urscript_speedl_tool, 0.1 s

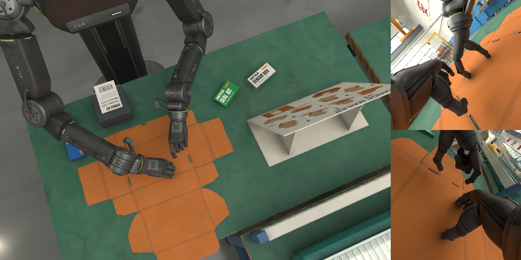R -123 1113 214, 1 100 -1, 100 -1 1, 70, tips 13 -2 104, 17 83 105, 4 77 104, -10 81 102, -24 82 89. L -62 1077 275, 8 91 -41, 8 40 91, 40, tips 13 -3 97, 13 -76 98, 5 -36 62, -8 -34 55, -18 -33 50. Base. Camera 1927, 0 95 30, 100 0 0

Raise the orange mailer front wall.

speedl(in_tool([-0.074, 0.028, -0.054, 0.02, 0.01, 0.25]), a=5) # right
rq_move(81) # right
set_thumb([0.000, 0.000, 0.000]) # right
set_index([0.003, -0.022, 0.005]) # right
set_middle([0.000, 0.000, 0.000]) # right
set_ring([0.000, 0.000, 0.000]) # right
set_little([0.000, 0.000, 0.000]) # right
speedl(in_tool([0.090, 0.038, -0.071, -0.24, 0.26, 0.31]), a=5) # left
rq_move(138) # left
set_thumb([0.000, -0.020, 0.010]) # left
set_index([0.000, 0.010, 0.010]) # left
set_middle([0.000, 0.000, 0.000]) # left
set_ring([0.000, 0.000, 0.000]) # left
set_little([0.000, 0.000, 0.000]) # left
set_base([0.000, 0.000, 0.00])
